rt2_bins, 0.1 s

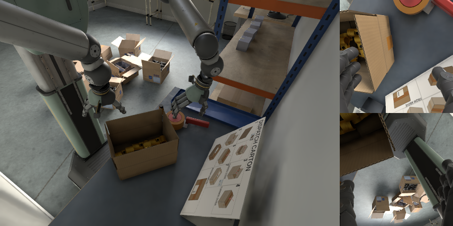R 359 -53 252, -31 10 -94, -73 -67 17, 126, tips 0 -76 145, 23 74 147, 0 74 147, -23 74 147. L 632 159 234, -19 -16 -97, 67 70 -25, 110, tips 0 65 145, 23 -63 146, 0 -62 146, -23 -63 146. Base. Camera 860 -329 776, -38 58 -72, 82 58 4

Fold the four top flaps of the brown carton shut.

0 148 121 126 130 108 134 0 128 128 128 128 128 128 128 128 128 128 128 128 129 132 119 127 128 134 33 128 128 128 128 128 128 128 128 128 128 128 128 128 128 128
